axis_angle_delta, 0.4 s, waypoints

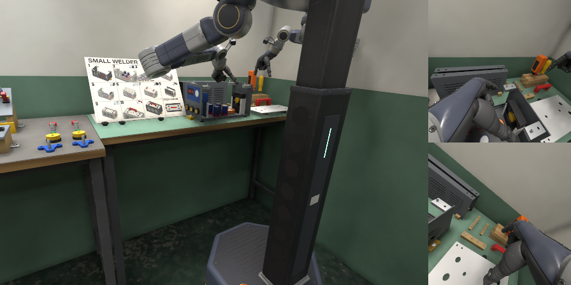R 463 -316 1037, 0 0 -100, 100 0 0, 72, tips 15 -12 123, 15 106 124, 7 44 74, -10 40 66, -22 39 60. L 440 -67 1003, -3 -71 -70, -100 4 -1, 72, tips 15 12 123, 15 -106 124, 6 -44 74, -10 -40 66, -21 -39 59. Base. Camera -550 689 1104, 78 -53 -34, -55 -83 5

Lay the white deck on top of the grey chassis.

right position: -1.0 -2.4 -1.5; rotation: 0.99 -0.14 0.00 2.3; gripper: 5.0; thumb: 0.0 1.3 0.1; index: 0.0 -2.0 -0.5; middle: 0.0 0.0 0.0; ring: 0.0 0.0 0.0; little: 0.0 0.0 0.0
left position: -0.3 -2.7 3.0; rotation: 0.99 -0.07 0.13 4.5; gripper: 4.6; thumb: 0.0 -1.8 -0.1; index: 0.0 2.0 -0.5; middle: 0.0 0.0 0.0; ring: 0.0 0.0 0.0; little: 0.0 0.0 0.0
